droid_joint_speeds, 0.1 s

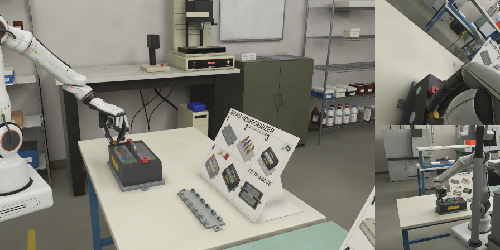R joints -24 -4 132 -70 53 76, 514 64 117, -1 -15 -99, 87 -49 6, 9, tips 21 50 176, 33 80 178, 9 81 179, -14 61 80, -32 59 72. Torso joints 529. Camera -135 -1315 625, 58 76 -29, 80 -60 0

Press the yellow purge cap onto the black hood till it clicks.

[0.00, 0.00, 0.00, 0.00, 0.00, 0.00, 0.80, 0.000, -0.033, 0.000, -0.003, 0.063, 0.000, 0.003, 0.053, -0.005, -0.001, -0.010, 0.025, 0.000, -0.005, 0.025, 0.000]
